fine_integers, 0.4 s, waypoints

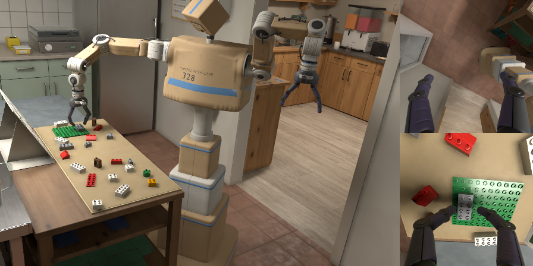R 268 -590 57, 0 1 -100, 84 -55 0, 41, tips 0 -29 145, 0 29 147. L 299 499 384, 0 0 -100, 0 -100 0, 126, tips 0 75 146, 0 -74 147. Base. Camera 1796 603 831, -87 -30 -38, -36 93 9
26802,-58997,5723,-27579,-14948,-75,4076,0,-2857,14547,0,2879,14666,29944,49872,38407,-31405,8,15,12610,0,7453,14603,0,-7407,14654,0,0,0

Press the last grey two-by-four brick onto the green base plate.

33074,-57094,7805,-23109,-21216,4,4287,0,-2965,14575,0,2991,14696,30051,49929,38342,-31406,5,30,12610,0,7453,14603,0,-7407,14654,4,23,2
